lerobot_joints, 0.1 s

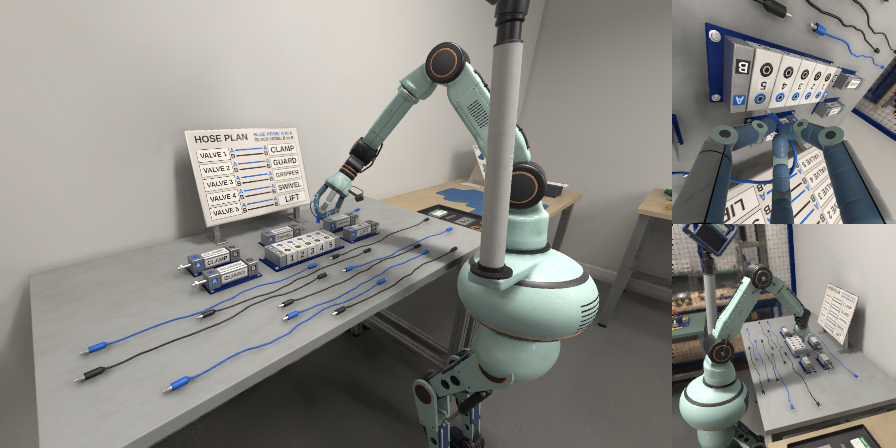R joints -22 26 110 68 34 -117, 438 336 968, 9 64 -77, 12 76 64, 6, tips 0 -19 146, 7 -1 141, -7 -1 141. Torso joints 279. Base. Camera -421 900 1321, 75 -56 -36, -59 -81 3
{"j1.pos": -22.2, "j2.pos": 26.2, "j3.pos": 110.2, "j4.pos": 67.7, "j5.pos": 34.0, "j6.pos": -116.9, "grip.pos": 4, "thumb_x.pos": 0.0, "thumb_y.pos": -18.9, "thumb_z.pos": 146.4, "index_x.pos": 6.8, "index_y.pos": -1.0, "index_z.pos": 140.8, "middle_x.pos": -6.8, "middle_y.pos": -1.1, "middle_z.pos": 140.5, "t1.pos": 278.5, "forward.pos": 0.0, "left.pos": 0.0, "turn_left.pos": 0.0}

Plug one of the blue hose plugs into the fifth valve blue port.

{"j1.pos": -22.3, "j2.pos": 26.7, "j3.pos": 110.6, "j4.pos": 69.5, "j5.pos": 33.3, "j6.pos": -118.7, "grip.pos": 4, "thumb_x.pos": 0.0, "thumb_y.pos": -17.2, "thumb_z.pos": 145.8, "index_x.pos": -6.2, "index_y.pos": -3.6, "index_z.pos": 132.7, "middle_x.pos": 7.0, "middle_y.pos": -4.2, "middle_z.pos": 131.6, "t1.pos": 278.6, "forward.pos": 0.1, "left.pos": 0.0, "turn_left.pos": 0.0}
